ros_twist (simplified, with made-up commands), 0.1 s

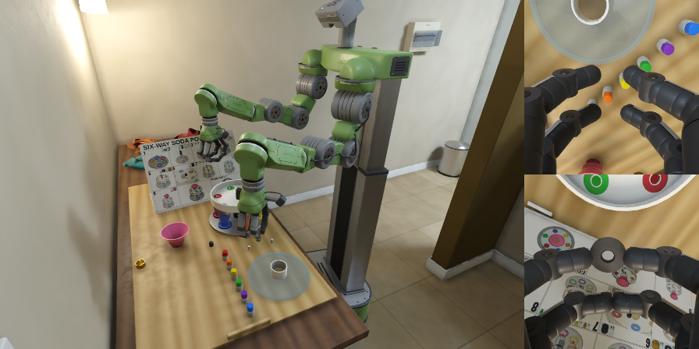R 580 49 239, 0 -1 -100, 76 65 0, 20, tips 19 -20 131, 18 16 131, -18 7 127, -18 -6 127. L 497 479 192, 0 0 -100, 55 83 0, 17, tips 19 16 147, 18 -16 146, -18 -16 147, -18 16 147. Base. Camera 608 1125 719, -18 -87 -46, -98 21 -1

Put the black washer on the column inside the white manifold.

right_twist: {linear: {x: -0.098, y: 0.182, z: -0.104}, angular: {x: 0.00, y: 0.00, z: 0.00}}
right_gripper: {position: 0.005}
right_thumb: {thumb_x: 0.000, thumb_y: 0.000, thumb_z: 0.000}
right_index: {index_x: 0.000, index_y: 0.000, index_z: 0.000}
right_middle: {middle_x: 0.000, middle_y: 0.000, middle_z: 0.000}
right_ring: {ring_x: 0.000, ring_y: 0.000, ring_z: 0.000}
left_twist: {linear: {x: 0.000, y: 0.000, z: 0.000}, angular: {x: 0.00, y: 0.00, z: 0.00}}
left_gripper: {position: 0.017}
left_thumb: {thumb_x: 0.000, thumb_y: 0.000, thumb_z: 0.000}
left_index: {index_x: 0.000, index_y: 0.000, index_z: 0.000}
left_middle: {middle_x: 0.000, middle_y: 0.000, middle_z: 0.000}
left_ring: {ring_x: 0.000, ring_y: 0.000, ring_z: 0.000}
cmd_vel: {linear: {x: 0.000, y: 0.000}, angular: {z: 0.00}}
